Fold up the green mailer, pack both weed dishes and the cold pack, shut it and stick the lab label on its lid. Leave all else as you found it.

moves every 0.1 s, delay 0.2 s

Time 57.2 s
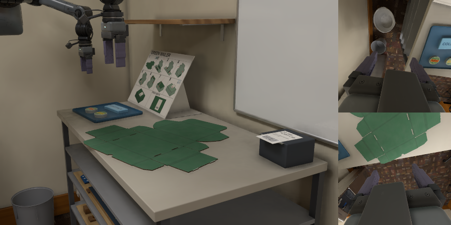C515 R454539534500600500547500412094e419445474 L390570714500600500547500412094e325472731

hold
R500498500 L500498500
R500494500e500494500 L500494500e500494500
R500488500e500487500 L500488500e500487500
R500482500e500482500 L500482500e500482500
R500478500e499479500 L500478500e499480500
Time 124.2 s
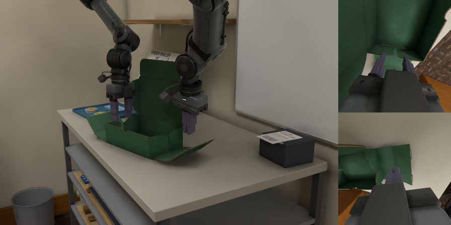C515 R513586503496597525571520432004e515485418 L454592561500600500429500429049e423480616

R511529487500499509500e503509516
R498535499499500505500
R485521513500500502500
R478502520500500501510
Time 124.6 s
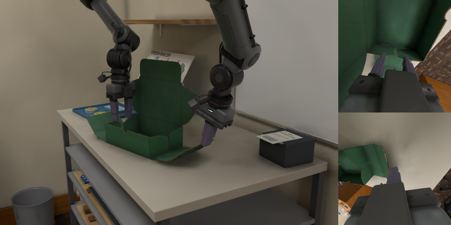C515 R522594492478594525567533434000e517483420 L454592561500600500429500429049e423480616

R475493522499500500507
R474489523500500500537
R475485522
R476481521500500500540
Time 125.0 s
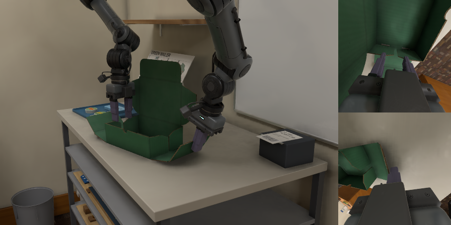C515 R515598500476594524567534434000e516488425 L454592561500600500429500429049e423480616

R477482521500500500540
R476486522500500500540
R474493523500500500535
R474500524500500500505
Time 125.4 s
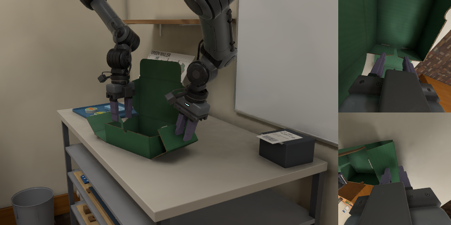C515 R504589511476594524567534434040e515491428 L454592561500600500429500429049e423480616

R474507523
R477510520e495512519
R487507511e498506512
hold
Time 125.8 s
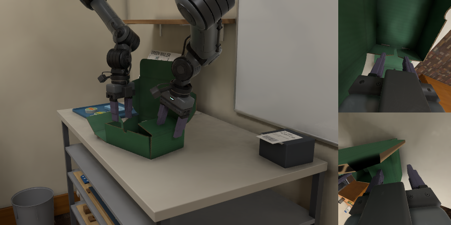C515 R493590521476594524566534434058e513496436 L454592561500600500429500429049e423480616

hold
hold
R499501499
hold
hold
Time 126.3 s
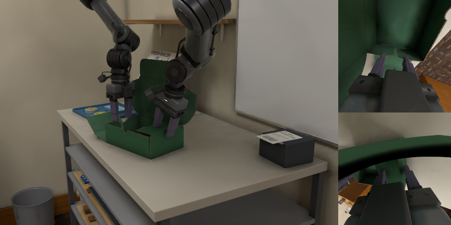C515 R491591523476594524567534434052e513497437 L454592561500600500429500429049e423480616

R501508499498500497496
R502514500497500494494
R503512502499500491500
R503509501501500489500
R503507501502501488500
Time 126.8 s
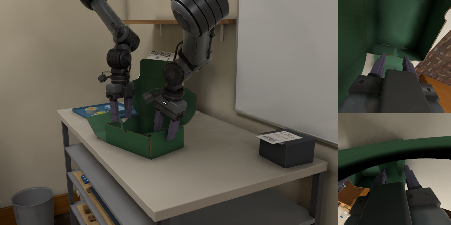C515 R492595524483596522569527433046e512498439 L454592561500600500429500429049e423480616

R503507501503501488494
R504507501503501488500
R504507501502502488495
R504508501501502488497
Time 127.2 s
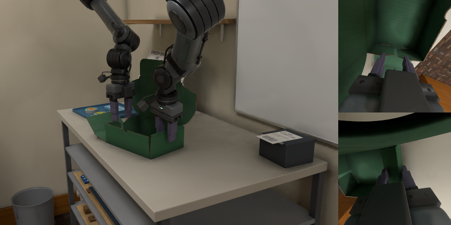C515 R494598525501597526572517433041e509499436 L454592561500600500429500429049e423480616

R504508502502502488496
R505508502503502488500
R505508501505502488491
R506509501505502489500
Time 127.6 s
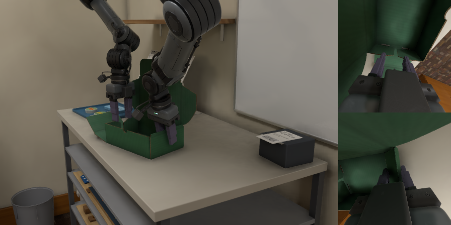C515 R496601526519594528572506431038e508501437 L454592561500600500429500429049e423480616

R506509501505502489490e501502512
R506507500504501492486
R504504501503500496490
R503504502502500498492
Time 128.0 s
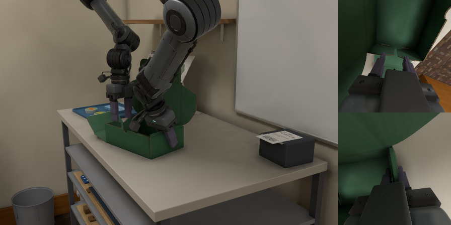C515 R498603525532589533571500430019e508501439 L454592561500600500429500429049e423480616

R504504501502500498492
R503504501501500498493
R503504501500501499493
R503504501500501499493
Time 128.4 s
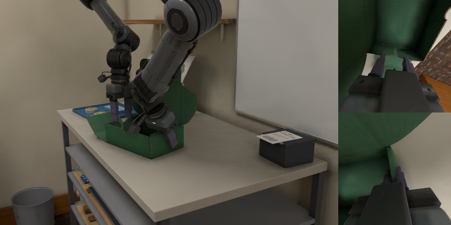C515 R499603525534587536571501430014e508501439 L454592561500600500429500429049e423480616

hold
hold
hold
hold
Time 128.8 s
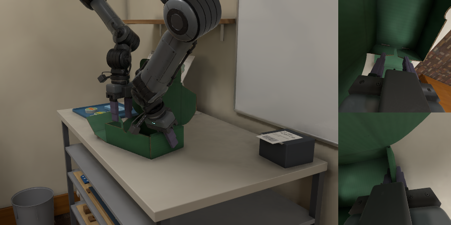C515 R499603525535587535571500430013e508501440 L454592561500600500429500429049e423480616

hold
hold
hold
hold
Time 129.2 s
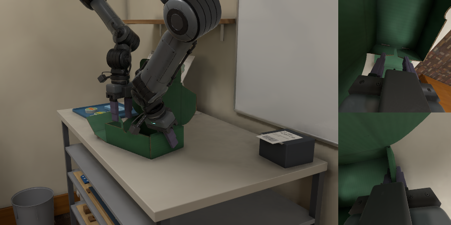C515 R499603525535587535571500430013e508501440 L454592561500600500429500429049e423480616

R502505502501500500508
R502508502
R502510502
R502512502
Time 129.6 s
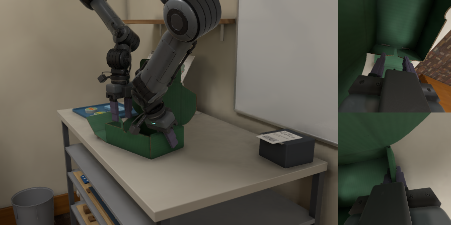C515 R499603525535587535571500430013e508501440 L454592561500600500429500429049e423480616

R502515502
R502517502
R501515501500500500508
R501514501
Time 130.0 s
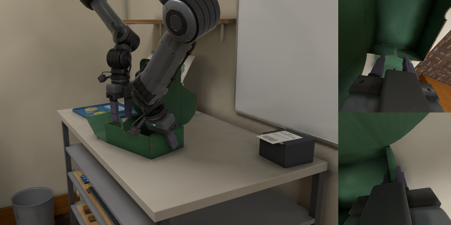C515 R499605525535587535571500430014e507502441 L454592561500600500429500429049e423480616

R502512501
hold
R502511501
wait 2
R502509501502500499490
R502508501 L496508500
R502507501 L494496503500497501500
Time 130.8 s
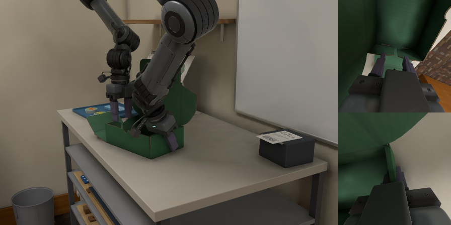C515 R499606525534587535571500430014e507502441 L454592561500600500429500429049e423480616

R502505501 L490484506499494501497
L490483507497489500500
L493491508496485499492
L491497509496483500500
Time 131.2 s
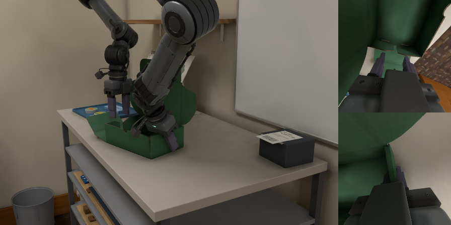C515 R499606525534587535571500430014e507502440 L451587563500600498436498423051e418478620

L489499510496482500496
L488499511496482500500e475495512
L488499511495482500496
L489499511495483500500
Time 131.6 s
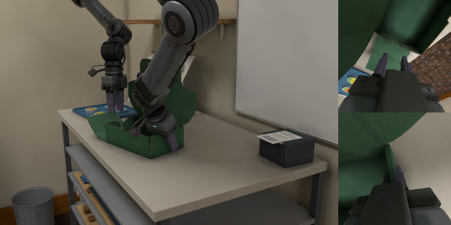C515 R499606525534588534571500430013e507502440 L447586567501600493456494410039e410477624

L488500511496483500497
L489499511496482499500
L488499511496482499494
L488500511496483500500
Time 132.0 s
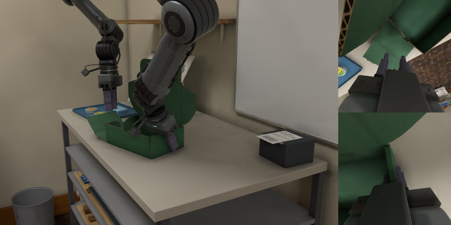C515 R499606525534588534571500430013e507502440 L442585572504599487481488403032e399475628

L489501511495483500491
R501505501502500498500 L488501511495482500500e476493504
L487501511496482500492
L488502511496483500500
